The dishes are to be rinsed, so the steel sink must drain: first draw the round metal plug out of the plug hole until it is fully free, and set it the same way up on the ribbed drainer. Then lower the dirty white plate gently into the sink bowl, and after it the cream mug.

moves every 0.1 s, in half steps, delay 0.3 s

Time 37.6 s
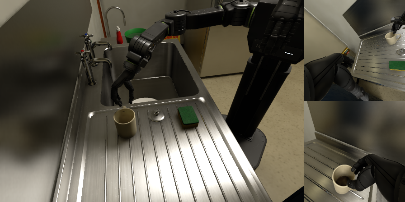C544 R473616372514590458403504477024t513521604i518558605m503558605r490558602l477559592e527581466 L578559370500600500559500581081t513510603i518411604m503410605r489410602l476412586e669513384

hold
hold
hold
hold
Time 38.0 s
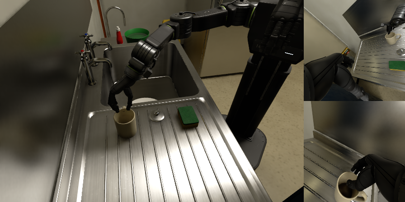C544 R472615365505593465402497479024t513521604i518558605m503558605r490558602l477559592e531579453 L578559370500600500559500581081t513510603i518411604m503410605r489410602l476412586e669513384

hold
hold
R506498502
hold
hold
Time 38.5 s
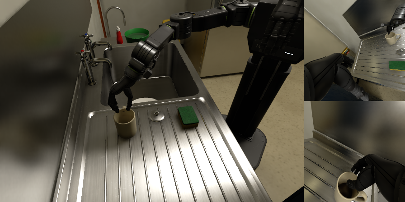C544 R472616365504593465402497479024t513521604i518558605m503558605r490558602l477559592e531579452 L578559370500600500559500581081t513510603i518411604m503410605r489410602l476412586e669513384

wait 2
Rt500494502i500508501m500504501
Rt499477501i500526498m500517500r499509501l500504500
Rt499461494i500539492m500534496r499523500l499514499
Rt499460488i500541485m500544488r500539493l497533490
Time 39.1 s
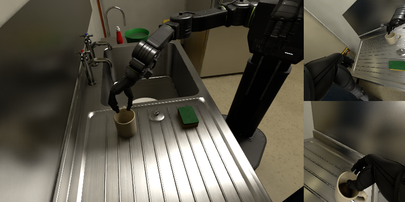C544 R473616365504593465402497479024t513521604i518558605m503558605r490558602l477559592e531579453 L578559370500600500559500581081t513510603i518411604m503410605r489410602l476412586e669513384

Rt500470484m500532488r501541485l497538481
Rt500485489i500514491r501529486l499526484
Rt501494494m500508494l501511490
Rt501498497l501505494
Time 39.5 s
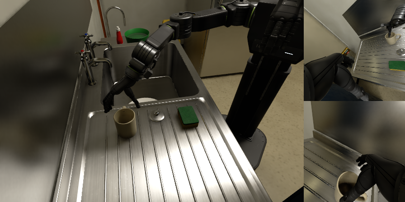C544 R473616365504593465402497479081t512479598i518602596m503598599r489590600l474584587e531579453 L578559370500600500559500581081t513510603i518411604m503410605r489410602l476412586e669513384

R504500500t501502501i500495503m500497502r500497503l502498502
R504506500t500508506i500489508m500490508r500490507l502492508
R504516500t500511509i500487509m500489509r500488509l502491509
R504530502t500510507i500490507m500491507r500490507l501496504
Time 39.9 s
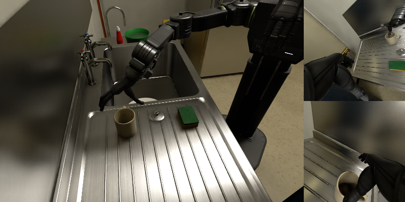C544 R473616365504593465402497479081t513470589i518610590m503610591r490610588l475603572e531579453 L578559370500600500559500581081t513510603i518411604m503410605r489410602l476412586e669513384

R504542502t500506504i500495503r500496503l500497502
R504550502t500504503i500498502r500497502
R504552502t500503502i500496502m500496501
R504548500t500495497i500499501m500499500
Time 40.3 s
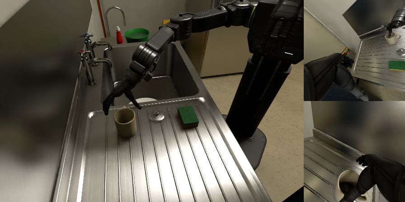C544 R473619365504593465402497479081t513481598i518597600m503598601r490598598l477595581e531580453 L578559370500600500559500581081t513510603i518411604m503410605r489410602l476412586e669513384

R504542500t500499499
R504532500t500506502i500496501m500498500
R504522502t500521506i500489503m500494501
R504512502t500501500i500502499m500501500
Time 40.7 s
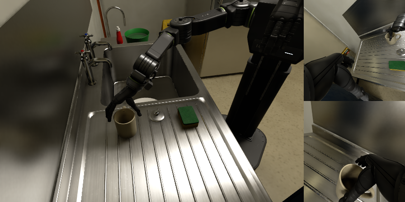C544 R473628365505593465402497479081t513481599i518594601m503595602r490596599l476593582e532584452 L578559370500600500559500581081t513510603i518411604m503410605r489410602l476412586e669513384

Rt500494498i500506498
R502502502t500490496i500507497
Rt500495498i500502499
Rt500499500
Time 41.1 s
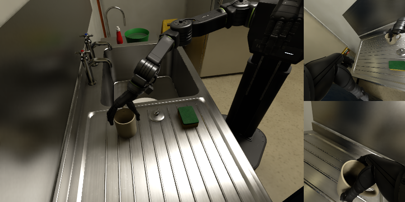C544 R473632365504593465402497479081t513489602i518592602m503593603r490596599l476593582e532586452 L578558370500600500559500581081t513510603i518411604m503410605r489410602l476412586e669513384

hold
hold
hold
R504496502
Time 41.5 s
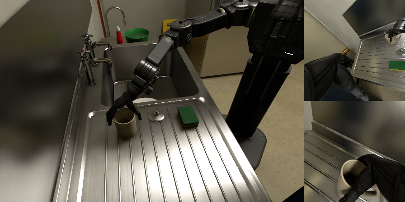C544 R473632365505593465402497479081t513483600i518596600m503595602r490596599l476593582e532587452 L578559370500600500559500581081t513510603i518411604m503410605r489410602l476412586e669513384

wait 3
Rt500506503i500495503m500495503r500495503l500495504
hold
Rt500506503i500494503m500495503r500494502
Rt500501500i500498501m500494501r499494501l500495503
Rm500494500
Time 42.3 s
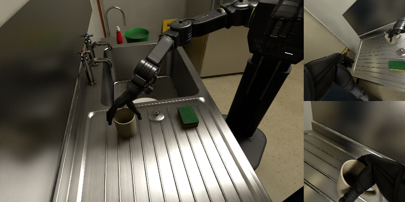C544 R473632365504593465402497479081t513484601i518595601m503594603r490595600l476592582e532586452 L578559370500600500559500581081t513510603i518411604m503410605r489410602l476412586e669513384

Rr500494500
Rm500495500r500495500
Rm500495500r500495500
Rm500495500r500495500
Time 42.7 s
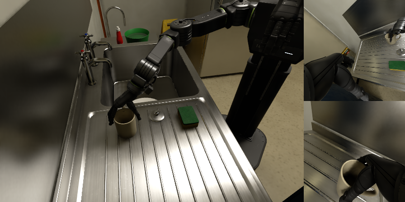C544 R473632365504593464402497479081t513486602i518594602m503588605r489588602l476586587e532586452 L578559370500600500559500581081t513510603i518411604m503410605r489410602l476412586e669513384

Rt500501500i500497501m500499500r500499500
Rt500509502i500493502m500498500l500497502
Rt500518504i499490503m500496500
Rt500522504i499489503m500493500
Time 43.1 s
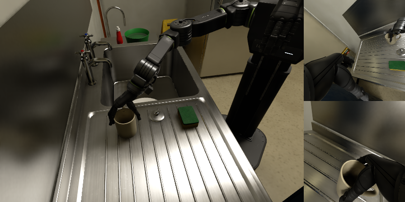C544 R473632365504593465402497479081t513486602i518593603m503582605r489580602l476585587e532586452 L578559370500600500559500581081t513510603i518411604m503410605r489410602l476412586e669513384

Rt500518503m500492500
R504494502t500515502i500489503m500491500
R502488502
R502474502
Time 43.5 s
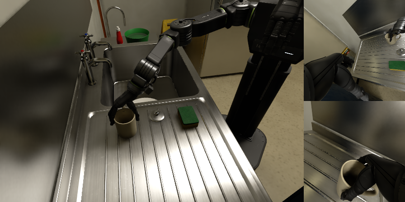C544 R473632365504593464402497479079t513494604i518589604m503582605r489581602l476581589e532586452 L578558370500600500559500581081t513510603i518411604m503410605r489410602l476412586e669513384

R504460500
R506448502
R506442502
R504446502
R504456502
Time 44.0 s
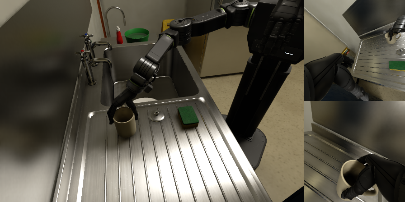C544 R472629365505593465402497479077t513496604i518589604m503582605r489581602l476581589e532585452 L578559370500600500559500581081t513510603i518411604m503410605r489410602l476412586e669513384

R504470502
R504482502
Rt501512502i499488503m500490500
hold
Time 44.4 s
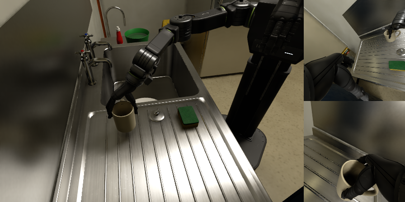C544 R473622365504593464402497479077t513496604i518589604m503582605r489581602l476581589e531582453 L578558370500600500559500581081t513510603i518411604m503410605r489410602l476412586e669513384

hold
hold
R504494520500502500500
R504492540500504500500
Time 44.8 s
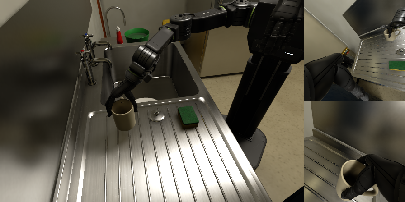C544 R472619365505593465402497479078t513495604i518589604m503582605r489581602l476581589e531581453 L578559370500600500559500581081t513510603i518411604m503410605r489410602l476412586e669513384

R502490574500508502500
R500488600500510500500
R498488624502514500500t499513502i500490503
R498488636502514500500
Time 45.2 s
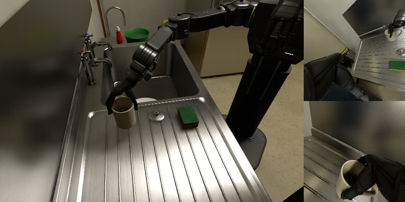C544 R472619369504593464402497480078t513494604i517589604m503581605r489581602l476581589e530581456 L578559370500600500559500581081t513510603i518411604m503410605r489410602l476412586e669513384

R498488640502516500500
R498492642500516500500
R496504638500520498500
R494520634500524498500
